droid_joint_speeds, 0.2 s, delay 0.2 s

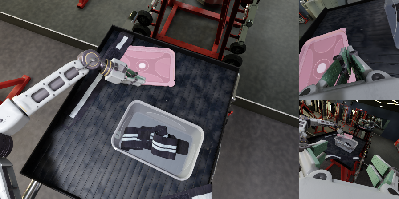R joints 66 38 -5 142 -81 82 30, 304 -62 1534, 35 89 -29, 92 -38 -4, 112. L joints 48 103 -57 77 -31 56 -69, 526 722 1223, 71 -35 -61, -45 -89 -1, 3. Torso joints 478. Camera 402 356 1956, 17 34 -93, 92 -39 2

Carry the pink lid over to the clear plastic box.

[-0.01, 0.00, 0.01, 0.00, 0.00, 0.00, -0.01, 0.00, -0.05, -0.08, 0.28, 0.14, -0.29, -0.05, 0.36, 1.00, 0.000]
